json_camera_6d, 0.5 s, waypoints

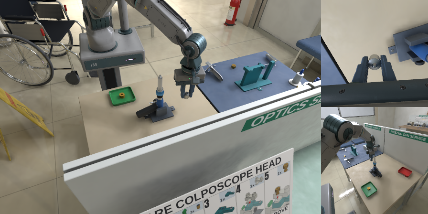R 109 -53 851, -2 68 73, -99 11 -12, 23. Base. Camera 676, 1 -69 -72
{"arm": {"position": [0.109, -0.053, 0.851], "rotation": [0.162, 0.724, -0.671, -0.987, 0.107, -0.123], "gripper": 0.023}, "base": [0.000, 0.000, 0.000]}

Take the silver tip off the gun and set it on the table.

{"arm": {"position": [0.117, 0.001, 0.911], "rotation": [0.090, 0.726, -0.682, -0.996, 0.055, -0.073], "gripper": 0.000}, "base": [0.000, 0.000, 0.000]}
